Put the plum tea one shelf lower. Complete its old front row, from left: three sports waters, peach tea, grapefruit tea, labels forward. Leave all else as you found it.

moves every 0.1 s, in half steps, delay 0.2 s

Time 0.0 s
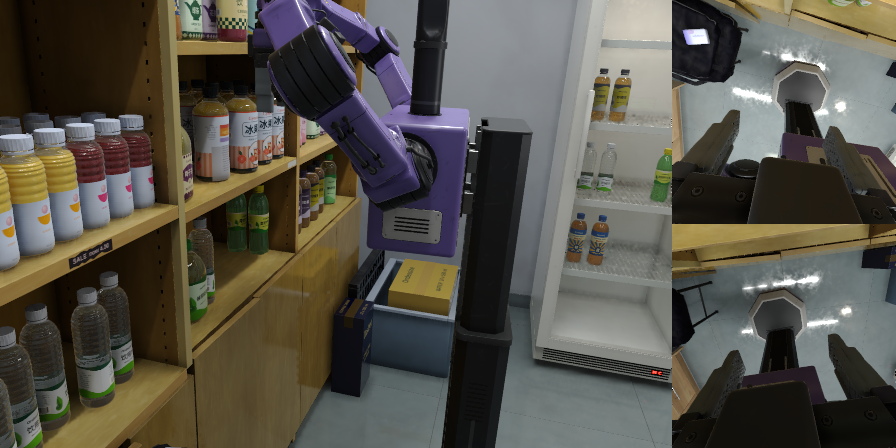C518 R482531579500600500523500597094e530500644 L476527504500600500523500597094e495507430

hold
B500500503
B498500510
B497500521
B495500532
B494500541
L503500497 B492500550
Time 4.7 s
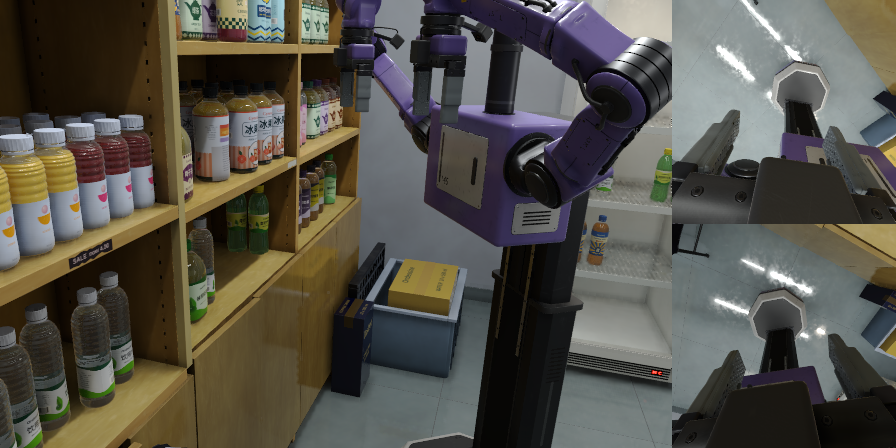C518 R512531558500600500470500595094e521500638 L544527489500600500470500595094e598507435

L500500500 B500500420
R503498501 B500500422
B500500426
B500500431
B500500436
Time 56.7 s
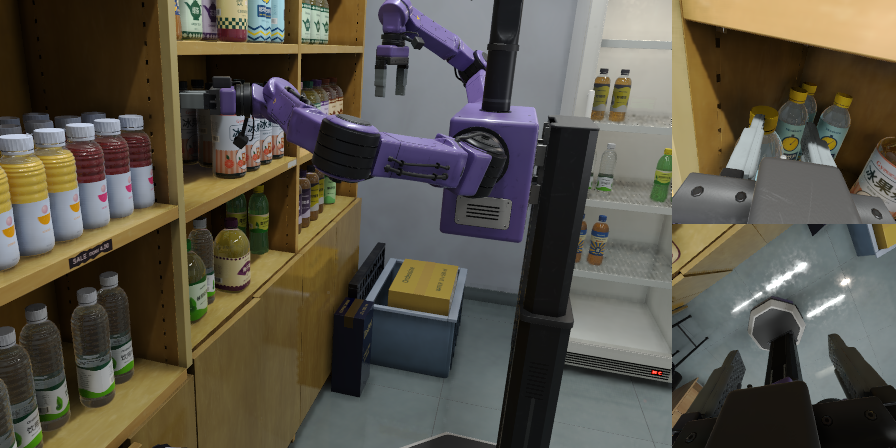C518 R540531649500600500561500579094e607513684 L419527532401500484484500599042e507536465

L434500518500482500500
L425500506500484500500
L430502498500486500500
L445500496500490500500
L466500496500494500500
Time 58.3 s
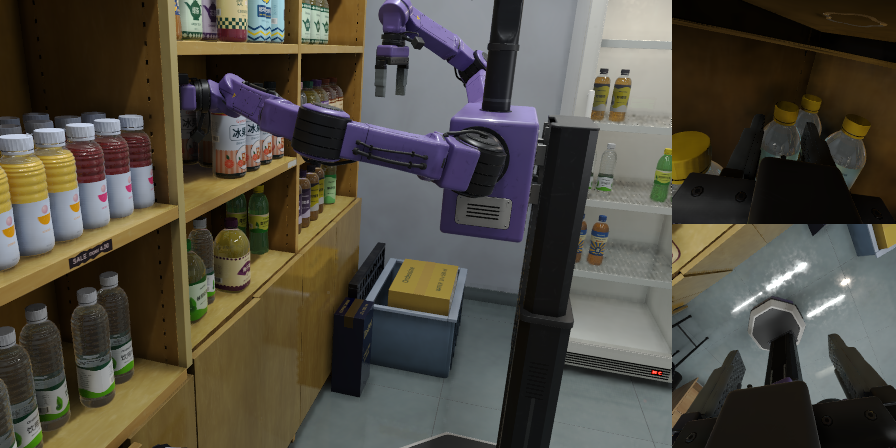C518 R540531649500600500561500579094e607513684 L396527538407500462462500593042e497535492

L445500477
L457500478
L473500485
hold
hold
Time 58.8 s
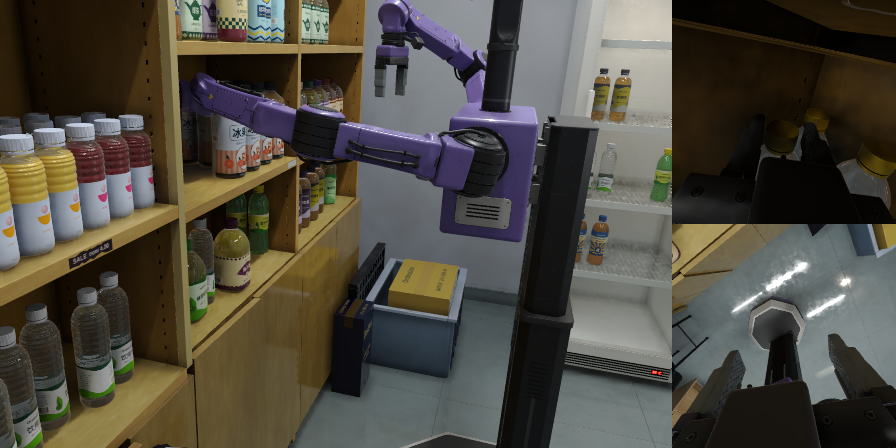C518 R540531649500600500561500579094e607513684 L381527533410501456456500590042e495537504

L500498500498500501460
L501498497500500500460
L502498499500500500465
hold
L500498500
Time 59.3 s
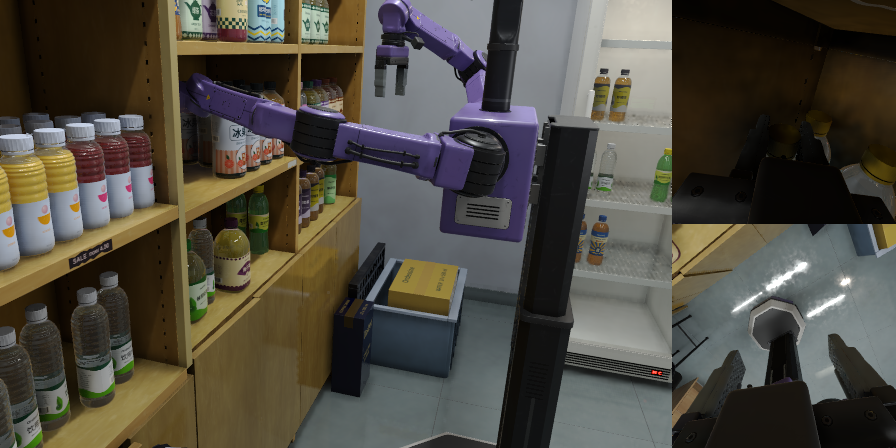C518 R540531649500600500561500579094e607513684 L380527532410500457457500590032e495537505

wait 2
L500488500
L500480500
L502478499
L504482500
L504486500
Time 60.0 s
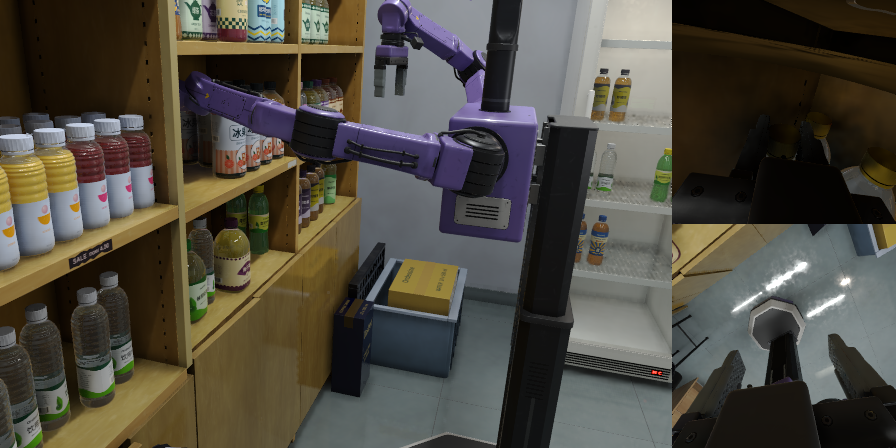C518 R539531649500600500561500579094e607513684 L380526532410501457457500590032e495537505

L504490500e497506503
L503494501499500503500
hold
hold
hold
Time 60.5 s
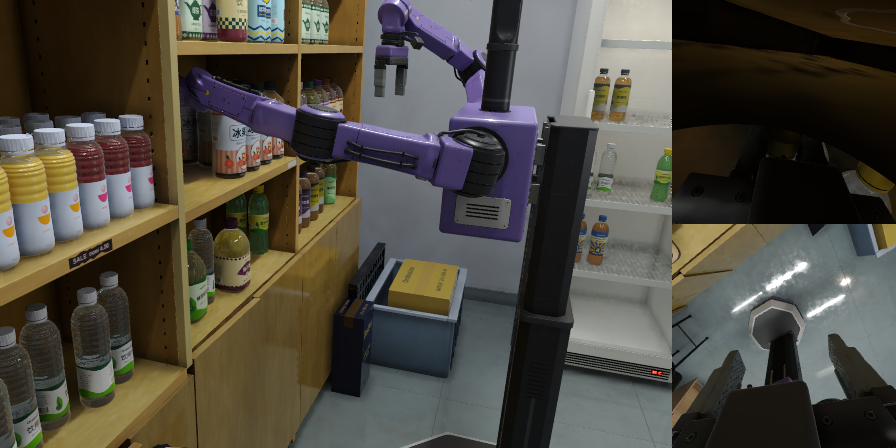C518 R540531649500600500561500579094e607513684 L380524532410501457457500590032e495537505

hold
hold
hold
L504492500
L506490500
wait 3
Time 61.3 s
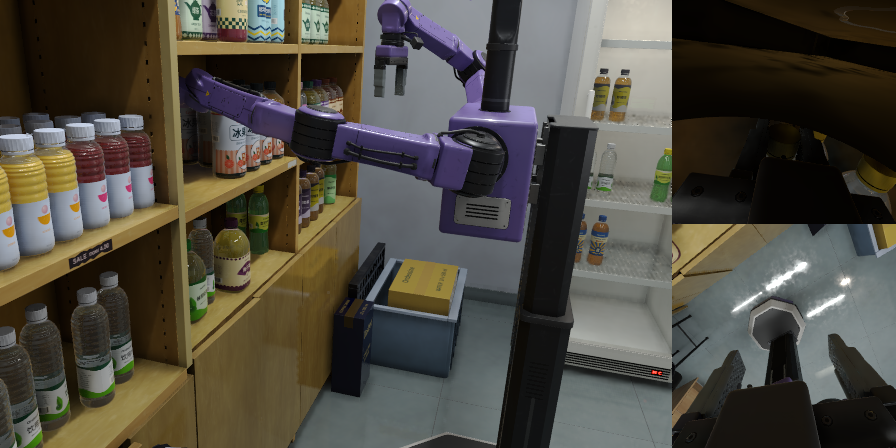C518 R540531649500600500561500579094e607513684 L380524532410500457457500590032e495537505

hold
L514496509500504500500
L528496521500510500500
L552494538500520500500
L571494547501528502500
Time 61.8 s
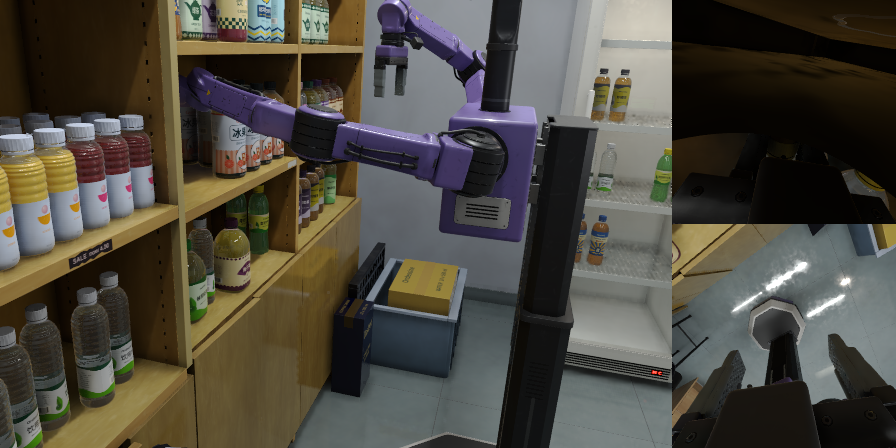C518 R539531649500600500561500579094e607513684 L381524533409500458458500591032e495537504

L587496549500536500500
L596496546500540500500
L599496538500542500500e525512400
L599496527501542502500e530516402
L593498512499540503500
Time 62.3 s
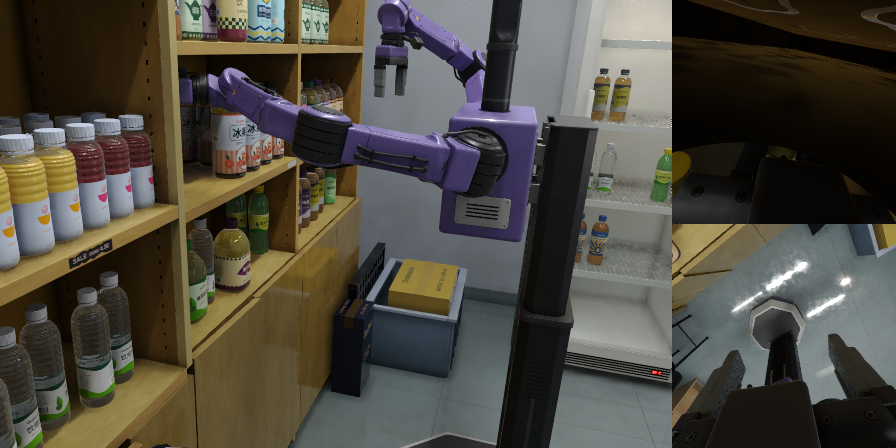C518 R540531649500600499561500579094e607513684 L396524542402501479479500598032e497536488

L584496499499538503500
L568498488498532501500
L550498484500524500500
L530502488
L515506494
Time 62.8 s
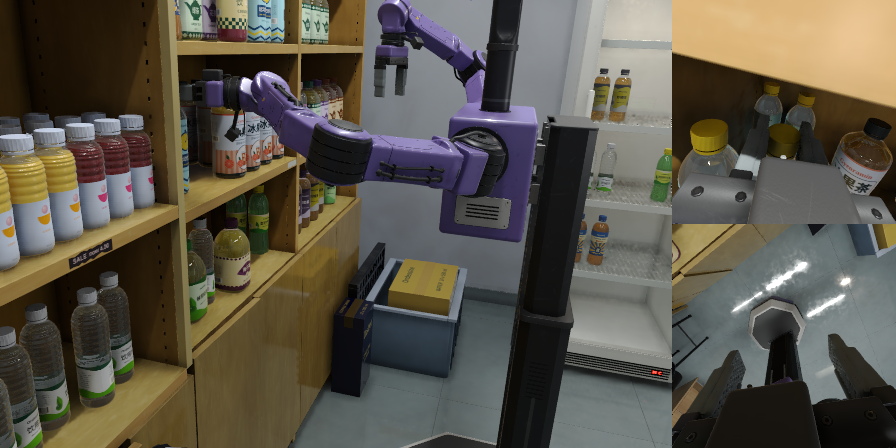C518 R540531649500600500561500579094e607513684 L414524544400500506506501600032e505539468

L504508500
L502512499500502500522
hold
L502506499500500500500
hold
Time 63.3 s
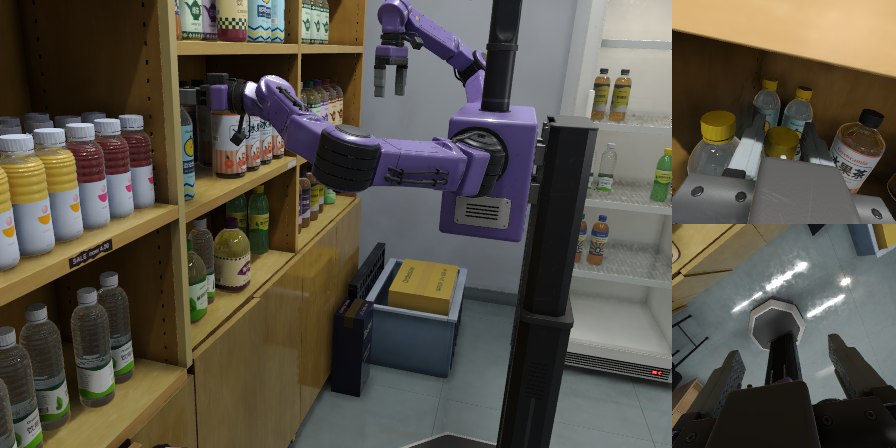C518 R540531649500600500561500579094e607513684 L416526542401500510510500599054e508540463

L498504501
hold
hold
hold
hold
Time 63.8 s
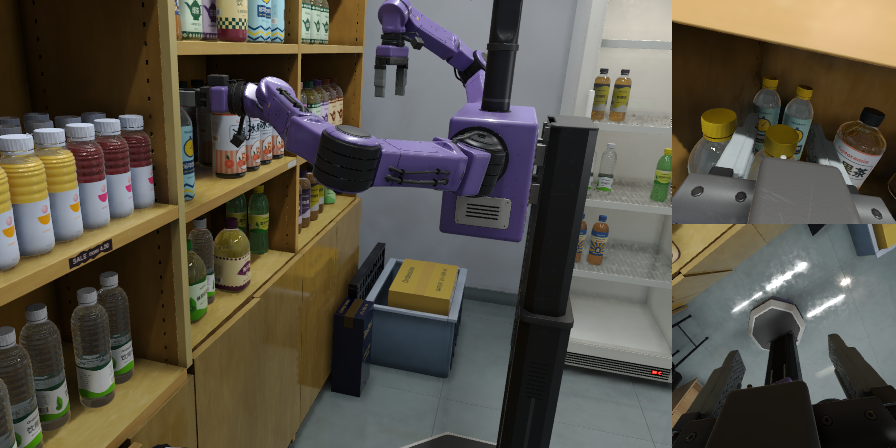C518 R540531649500600500561500579094e607513684 L416526542400500510510500600054e508540463

hold
L498502501
L497504499
hold
hold
L500500500
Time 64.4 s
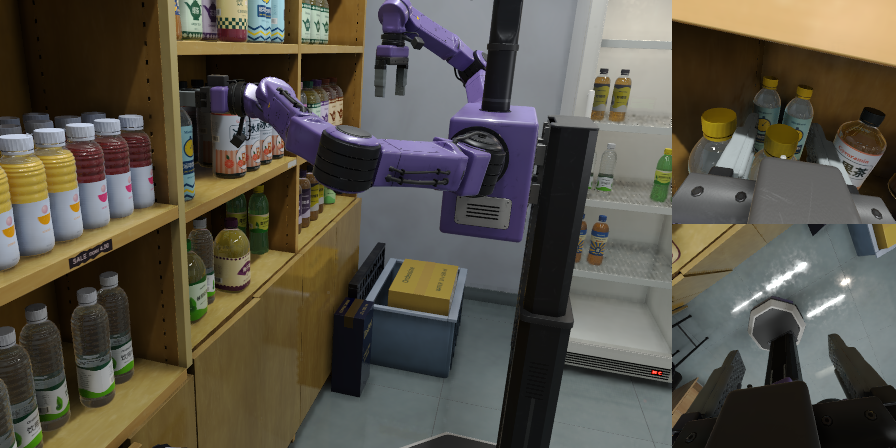C518 R540531649500600500561500579094e607513684 L416527542400500510510500600054e508540463

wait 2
L517498500
L532498500
L548498511500498500500
L548498524500494500500e492498512
L539498543501492502500e479490534
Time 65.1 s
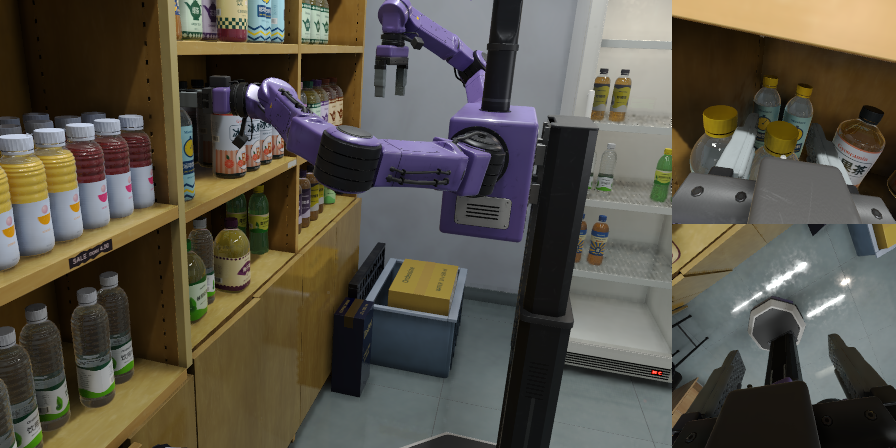C518 R540531649500600500561500579094e607513684 L418527542401500510510500599054e508540462

L525500557500490500500e469488551
L503500561500490500500
L483500561500488500500
L461500552500490500500
L442500545500492500500
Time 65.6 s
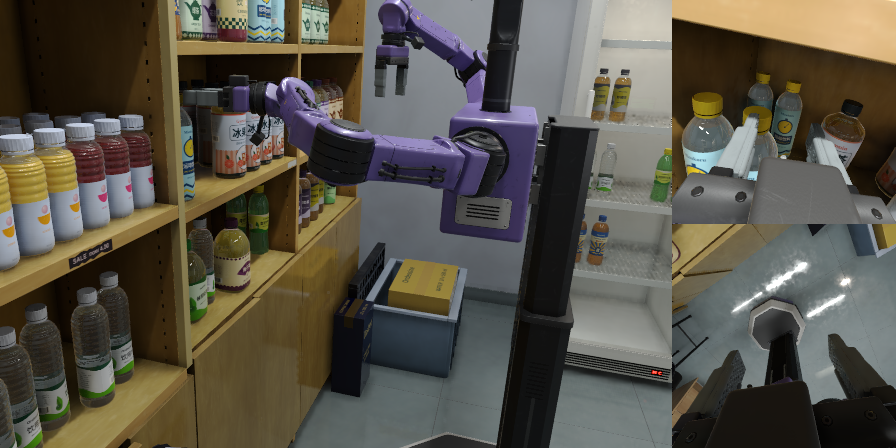C518 R540531649500600500561500579094e607513684 L425527551400500505505500600054e504538469

L417500535500492500500
L397500528500492500500e474512575
L387500519500494500500
L389502512500494500500
L406502503
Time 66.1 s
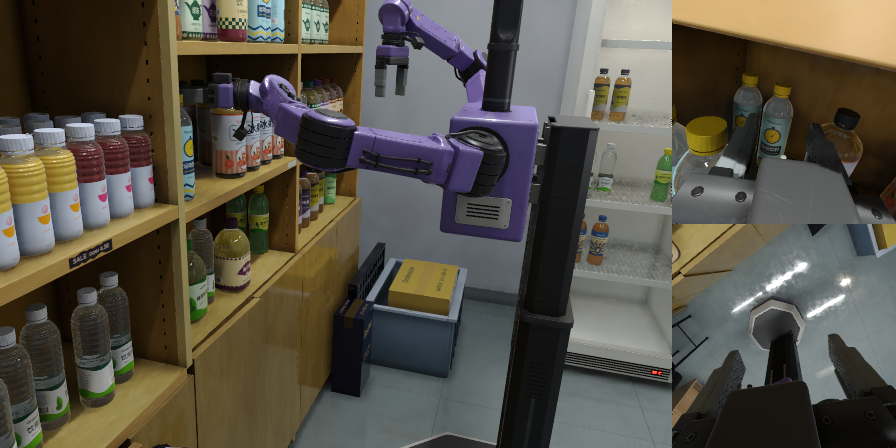C518 R540531649500600500561500579094e607513684 L412526560400500498498500600054e498537484

L430500498
L458500497
hold
hold
hold
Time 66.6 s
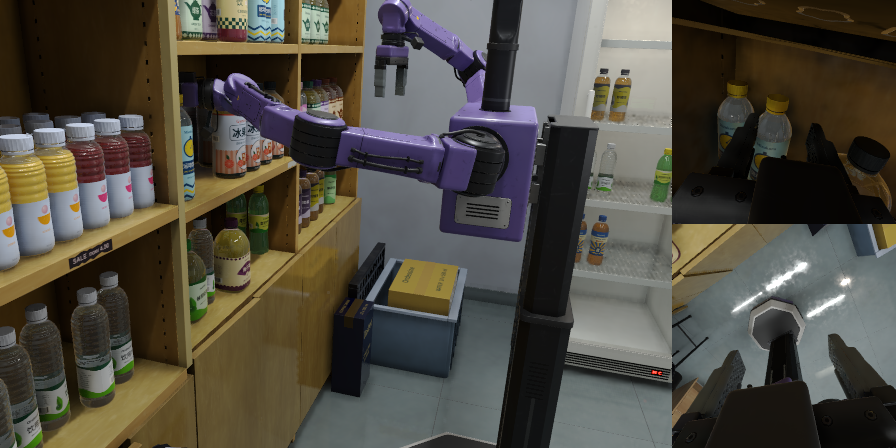C518 R540531649500600500561500579094e607513684 L394527561400500495495500600054e495539496

hold
L487498499500498500500
L473498496
L449500492500496500500
L431500489
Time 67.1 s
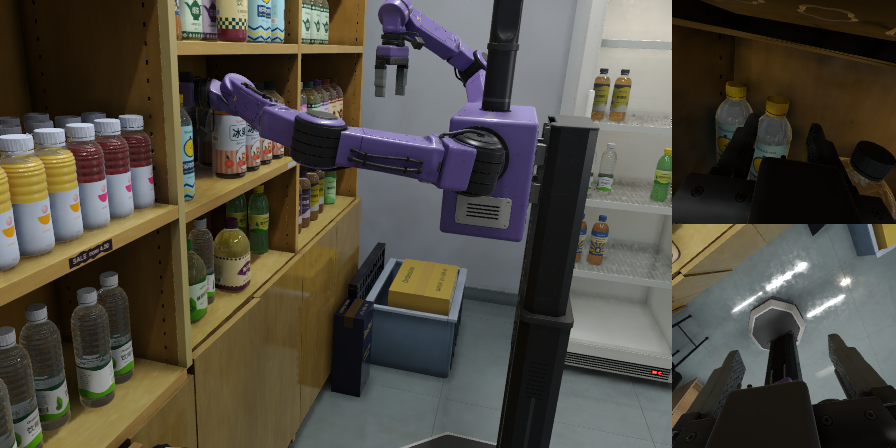C518 R540531649500600500561500579094e607513684 L392527561400500494494500600054e495539497

L419500485
L418500483500498500500
L432500486
L449500490
L470500495
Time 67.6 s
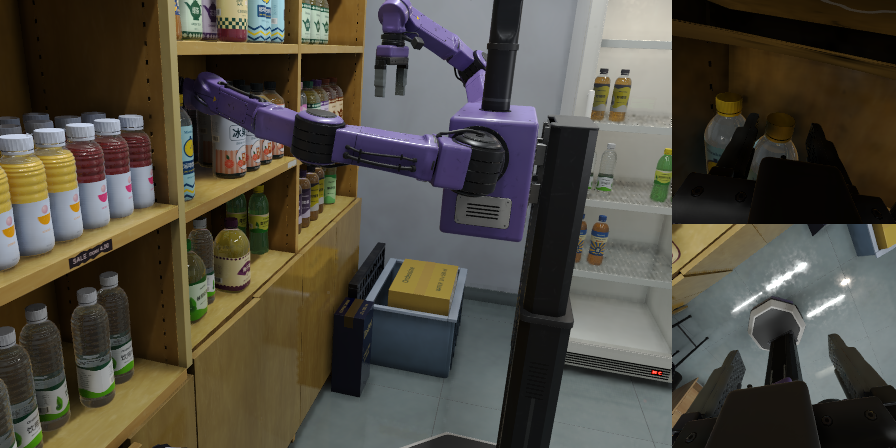C518 R540531649500600500561500579094e607513684 L377526559400500492492500600054e495539508

hold
hold
L499500498501500502460
L500500500501500502460
L500500500500500500460
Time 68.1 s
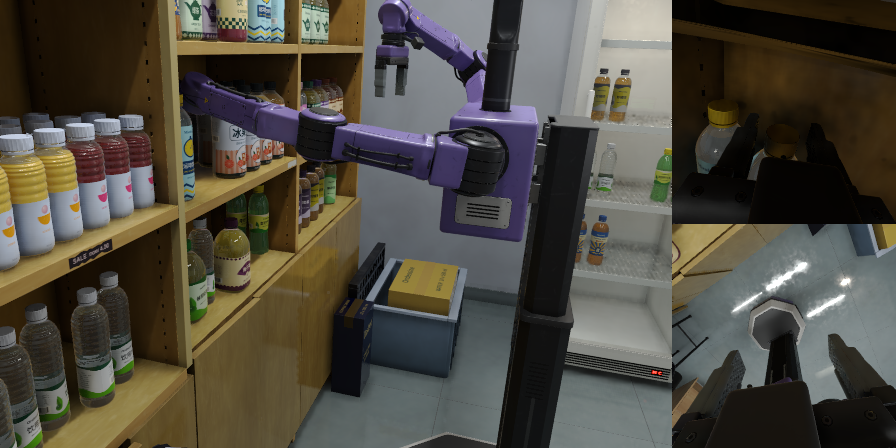C518 R540531649500600500561500579094e607513684 L371526558400500492492500600054e496539517

L500500500500500500490
L500500500500500500490
L500500500500500500490
L500498500
L500490500
L501480502
L503478501
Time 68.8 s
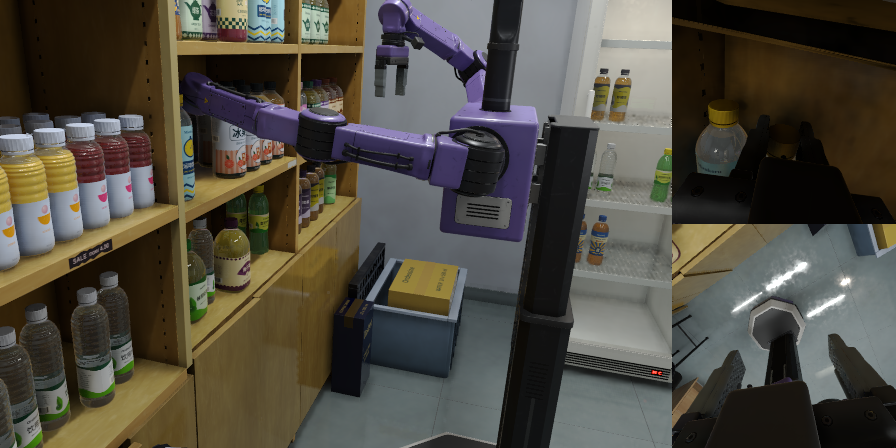C518 R540531649500600500561500579094e607513685 L371527558400500492492500600032e496540517

hold
hold
L504490499
hold
hold
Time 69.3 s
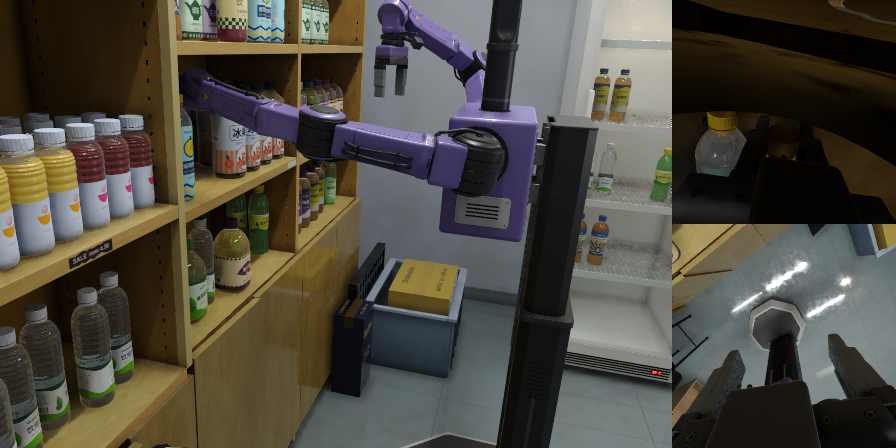C518 R540531649500600500561500579094e607513684 L371524558400500492492500600032e496538518

hold
hold
hold
L521494504e497508471
L543494511499502503500
L576494517501504502500
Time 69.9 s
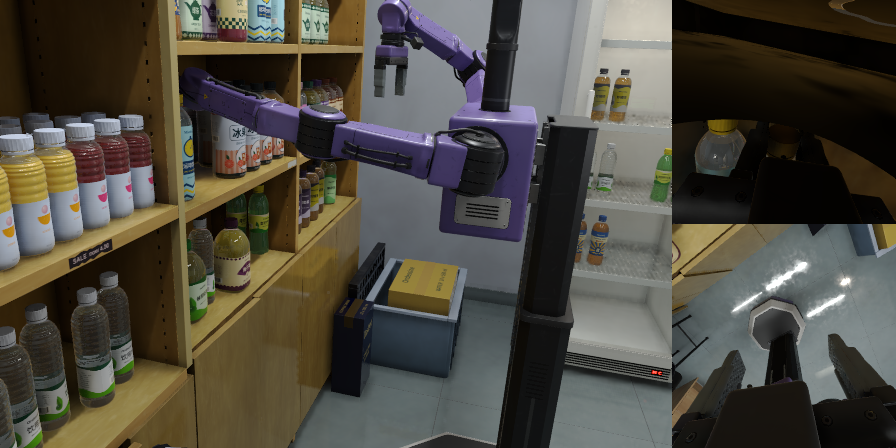C518 R540531649500600500561500579094e607513684 L371524558400500492492500600032e496538518

L604494519501506502500
L621496518500508500500
L629496515500508500500e509492404
L631496510500510500500e511496414
L631498506500510500500
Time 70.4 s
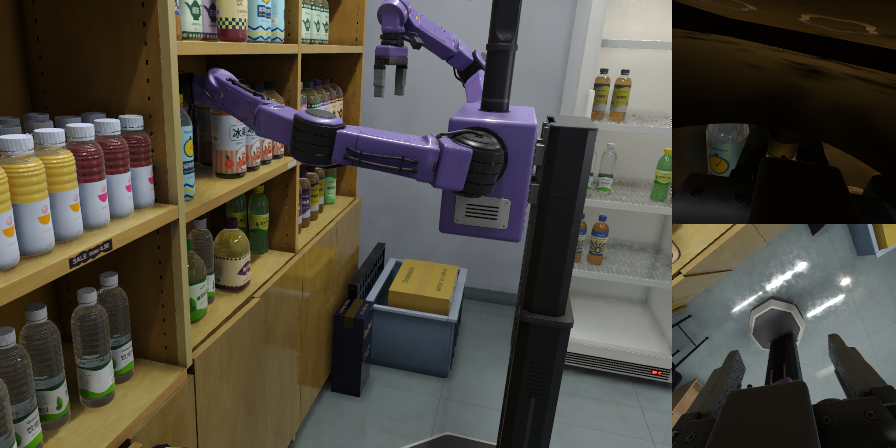C518 R539531649500600500561500579094e607513684 L386524561400500495495500600032e495538501

L624496493501510502500
L613498485501508502500
L589498480
L565500478501504502500
L537504485
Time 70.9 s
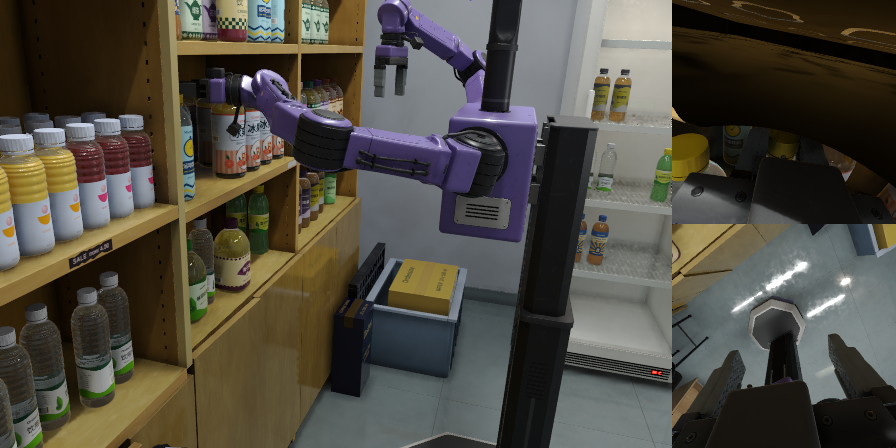C518 R540531649500600499561500579094e607513684 L412524561400500502502500600032e498537483

L518508491
L507508497
L504510499500500500522e499510498
L503508501
hold
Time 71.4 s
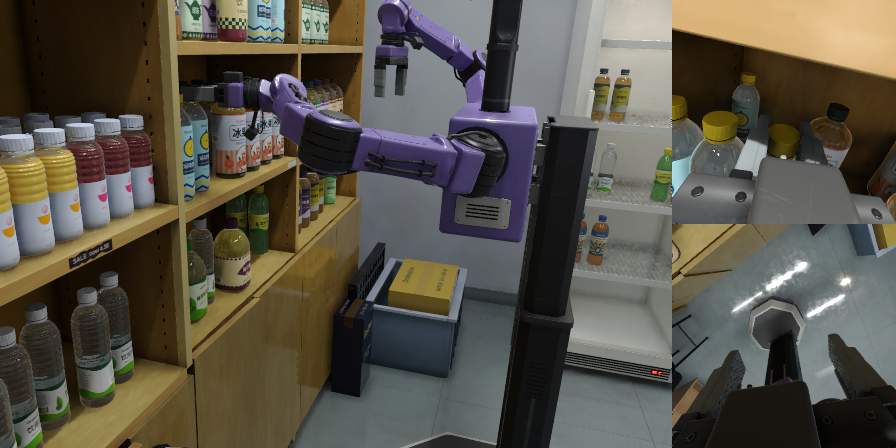C518 R540531649500600500561500579094e607513684 L420526559400500504504500600032e501536477

L500506500
hold
hold
hold
hold
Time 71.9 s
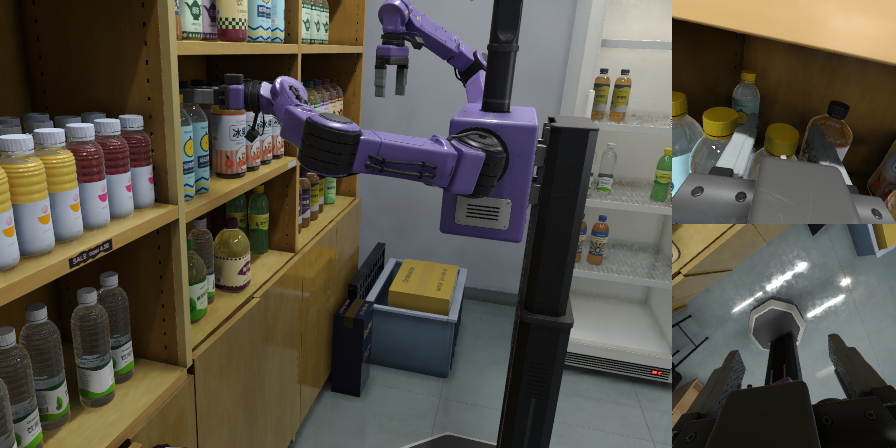C518 R540531649500600500561500579094e607513684 L421527559400500504504500600054e501537477

L517500500
L535500501
L548500517500502500500
L549498536500504500500
L538498558500508500500e489490532
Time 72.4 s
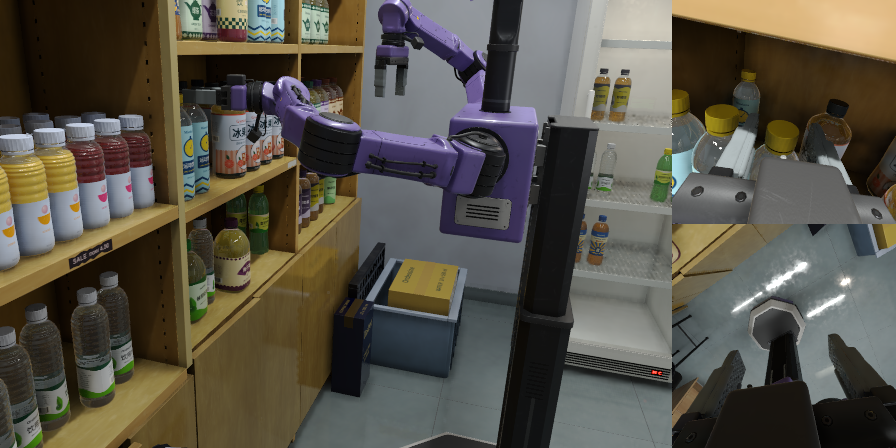C518 R540531649500600500561500579094e607513684 L423527559400500504504500600054e501537476

L519498570500510500500e484498545
L490500573500510500500
L464500571500512500500
L435500565500514500500
L418500559500516500500e484520552
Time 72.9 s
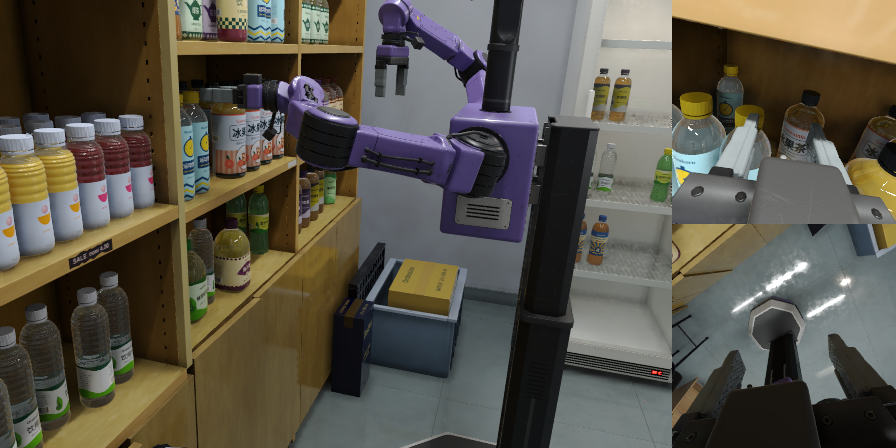C518 R540531649500600500561500579094e607513684 L429527570400500509509500600054e499535482

L419500545500514500500e487522544
L435500530500512500500e491518532
L459500516e495510519
Le497510508
hold
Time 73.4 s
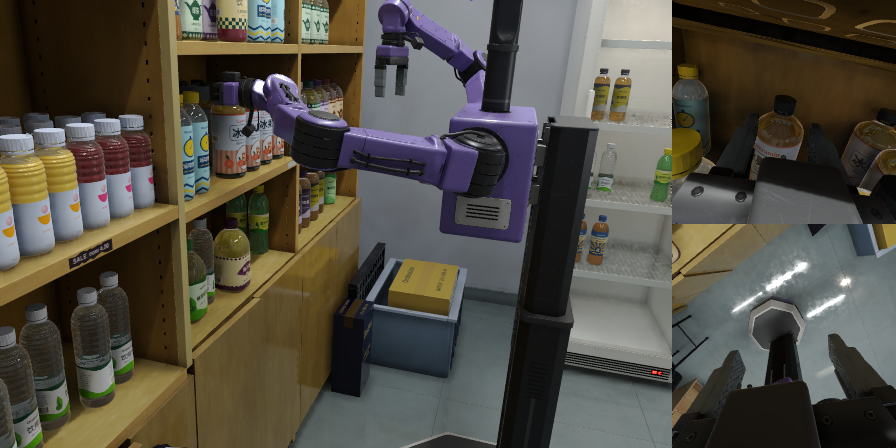C518 R540531649500600500561500579094e607513684 L415527581402500518518500598054e496539493

L499500498
hold
hold
L490500506500504500500
L476500510500508500500
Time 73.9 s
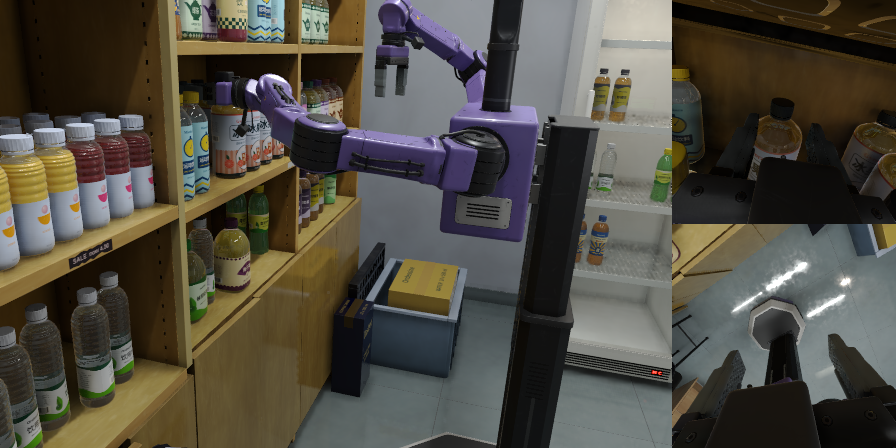C518 R540531649500600500561500579094e607513684 L412527582402500520520500598054e496540493

L453500512500510500500
L434500511500510500500
L425502511500508500500
L428502507
L439500509
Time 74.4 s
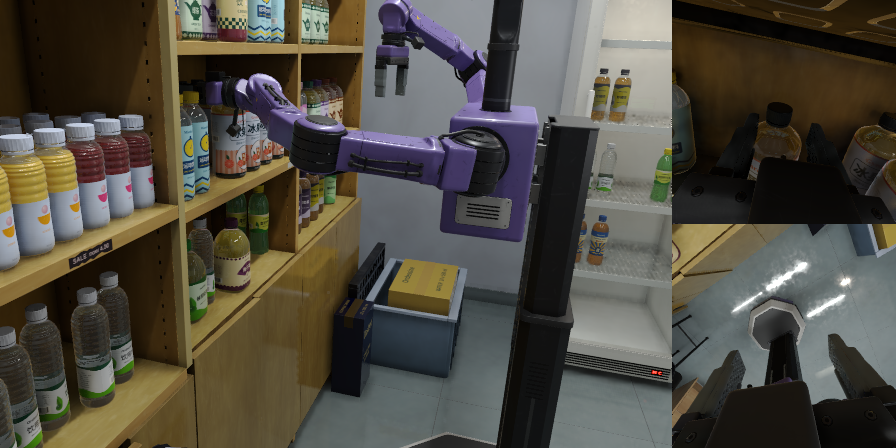C518 R540531649500600500561500579094e607513684 L406527584403500524524500597054e495541496

L452498509
L470498506
L486500503
hold
L500500500500500500460
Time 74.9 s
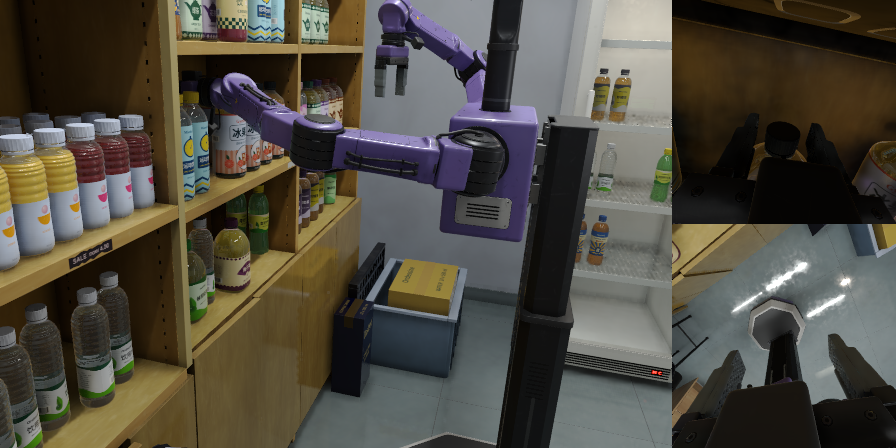C518 R540531649500600500561500579094e607513684 L393527585403500526526500597054e495541504

L500500500500500500460
L500500500500500500460
L500500500500500500490
L500500500500500500490
L500500500500500500490
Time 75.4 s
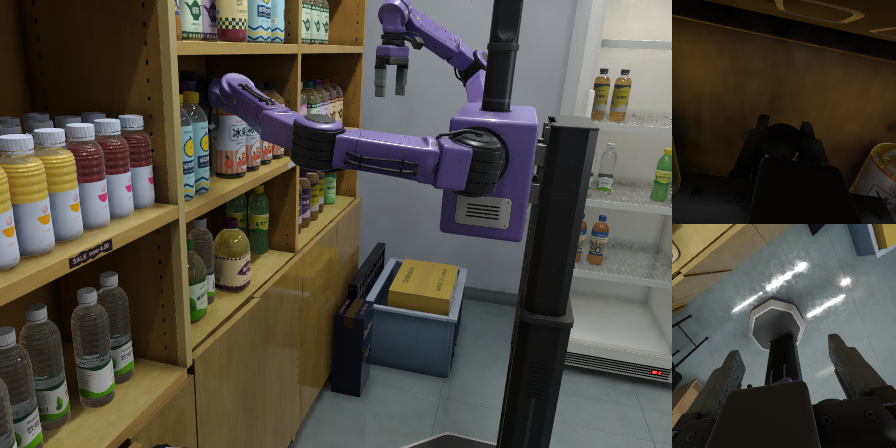C518 R540531649500600500561500579094e607513684 L393527586404500526526500596034e495541504

L500498500
L500488500e501502502
L500480500
L500478500
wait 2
L508482499
hold
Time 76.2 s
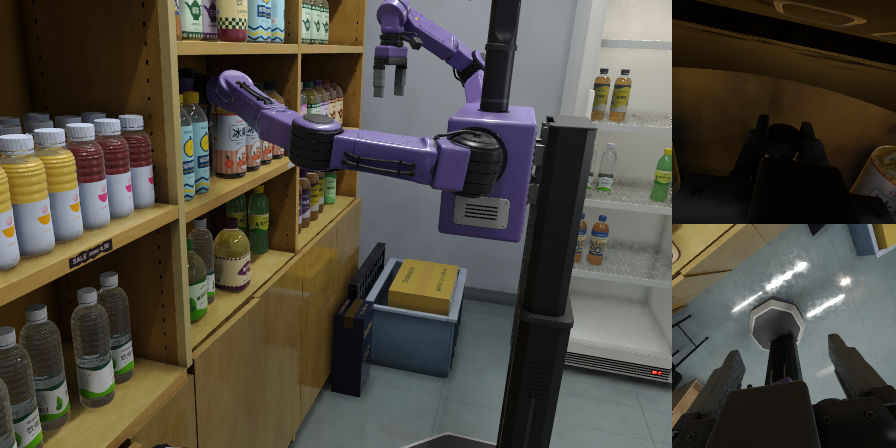C518 R539532649500600500561500579094e607513684 L392526586404501526526500596034e495541505

hold
hold
hold
hold
L508490499
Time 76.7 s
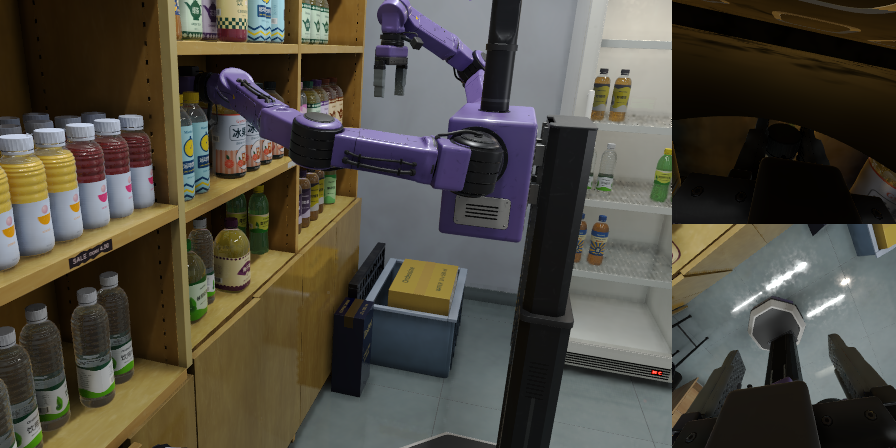C518 R539531649500600500561500579094e607513684 L392524586404501526526500596034e495540505

L508488499
L508490499
hold
hold
hold
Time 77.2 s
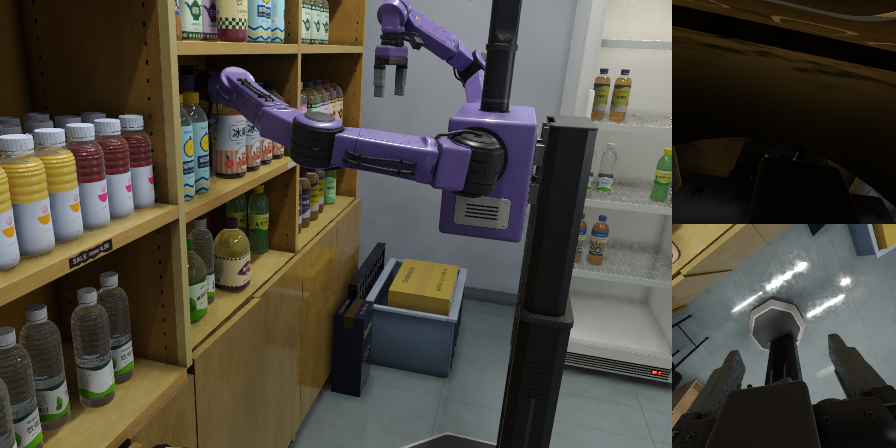C518 R539531649500600500561500579094e607513684 L393524586404501526526500596034e495540505

L522492496501496502500
L544492491501492502500
L574492481501486502500
L598492471501478502500e504486457
L612492468501470502500
L614492472501462502500
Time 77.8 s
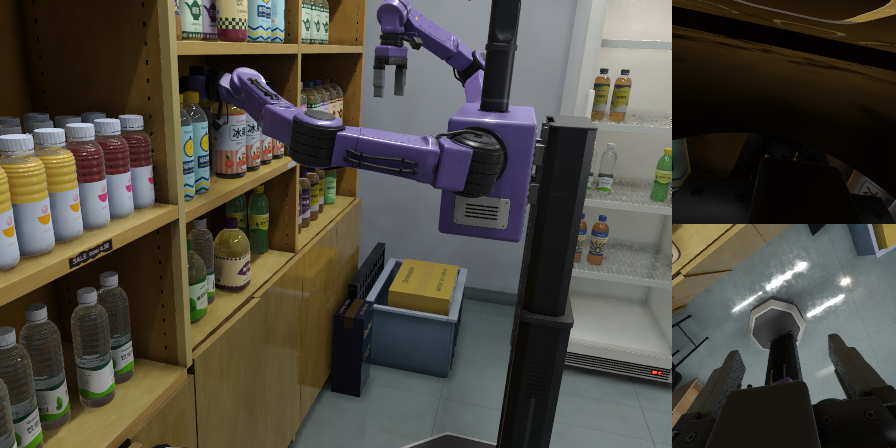C518 R539532649500600499561500579094e607513684 L400524584402500521521500598034e495539501

L601494479501456502500
L588496484501456502500
L569498485501462502500
L552498486501470502500
L534500489e504486520
